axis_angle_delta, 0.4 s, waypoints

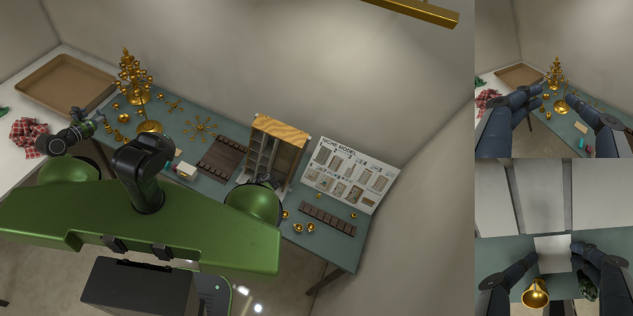R 531 -250 817, 0 0 -100, -33 -94 0, 48, tips 0 -32 146, 12 33 147, -12 33 147. L 501 436 1375, 91 25 -35, 26 -97 0, 34, tips 0 26 145, 12 -25 147, -12 -25 146. Base. Camera -217 -183 2276, 56 2 -83, 14 -99 6

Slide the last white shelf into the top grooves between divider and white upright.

right position: -0.2 -2.0 -0.1; rotation: 0.99 0.07 -0.11 0.1; gripper: 3.3; thumb: 0.0 0.3 0.0; index: 0.0 -0.2 0.0; middle: 0.0 -0.1 0.0
left position: 0.0 0.0 0.0; gripper: 3.4; thumb: 0.0 0.0 0.0; index: 0.0 0.0 0.0; middle: 0.0 0.0 0.0
base: 0.0 0.0 0.0
